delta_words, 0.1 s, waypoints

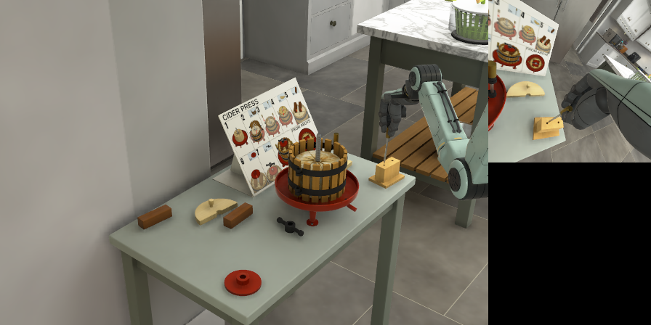R 427 882 1748, -3 100 7, -19 -8 98, 5, tips 19 40 149, 31 64 150, 8 65 149, -13 50 72. Base. Camera 1072, -1 49 87, 100 2 0

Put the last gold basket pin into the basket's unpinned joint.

R up 18 tipaway 0 close 5t501506499i499497500m500498499r500500499 B500500500
